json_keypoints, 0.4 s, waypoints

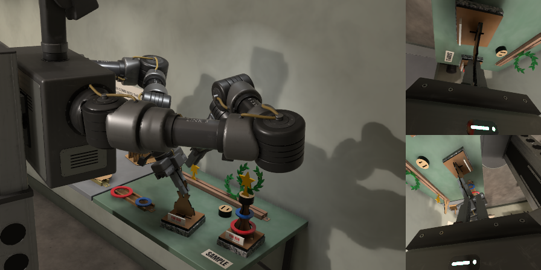R 351 -205 267, -10 51 -85, -98 -19 0, 14. L 381 -131 134, 34 -42 -84, 90 40 16, 4. Base. Camera -346 -1138 817, 57 73 -37, 80 -59 6
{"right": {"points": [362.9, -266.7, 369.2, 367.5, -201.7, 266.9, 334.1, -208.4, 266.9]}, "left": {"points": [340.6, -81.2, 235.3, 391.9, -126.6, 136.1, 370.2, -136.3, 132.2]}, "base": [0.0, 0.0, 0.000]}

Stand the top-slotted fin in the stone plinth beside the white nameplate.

{"right": {"points": [363.2, -266.1, 369.3, 367.8, -201.2, 267.1, 334.3, -207.9, 267.1]}, "left": {"points": [340.6, -80.5, 233.0, 390.3, -126.8, 133.5, 371.9, -135.0, 130.3]}, "base": [0.1, 0.0, 0.000]}
